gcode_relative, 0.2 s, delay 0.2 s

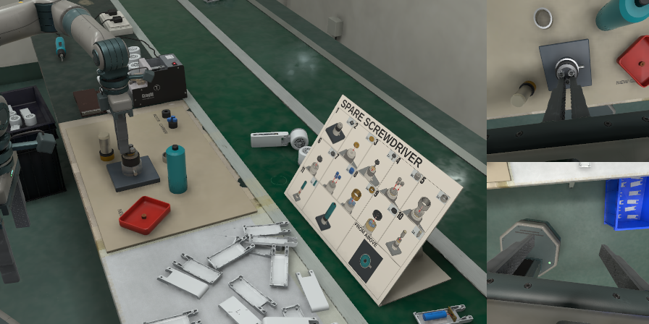R 408 -309 236, 0 0 -100, 0 -100 0, 128. L 581 192 105, 0 0 -100, 22 -98 0, 10. Base. Camera 651 -1083 897, 16 81 -56, 98 -19 0

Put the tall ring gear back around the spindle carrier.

T2 G91 G1 X0.0 Y0.2 Z-0.4 A0.0 B0.0 C0.0 S54.5
